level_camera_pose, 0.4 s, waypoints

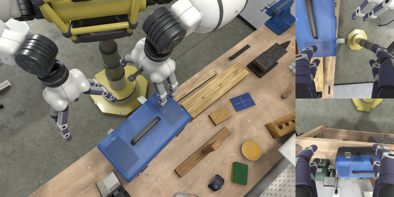R -236 794 259, 17 97 -17, 72 0 70, 202, tips 29 -117 235, 29 117 234, -29 117 234, -29 -117 234. L 13 734 388, -11 99 11, -69 -16 71, 202, tips 29 116 235, 29 -117 235, -29 -117 234, -29 117 235. Camera 1033, 2 93 38, 100 -2 0
R441698315517597483572500570202t500500500i500500500m500500500r500500500 L503683347489599511431484571202t500500500i500500500m500500500r500500500

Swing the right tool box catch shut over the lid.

done
